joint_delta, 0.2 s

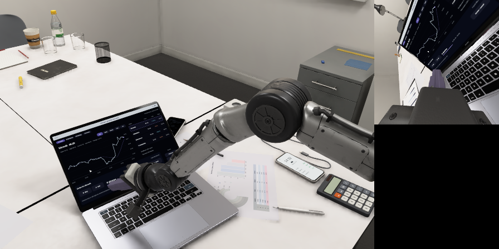R joints 35 35 35 74 0 -19 70, 554 -391 105, 67 -47 -58, -64 4 -77, 0. Camera 371 247 694, -1 -85 -53, -100 0 1

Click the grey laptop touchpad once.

R522455500552489584495500
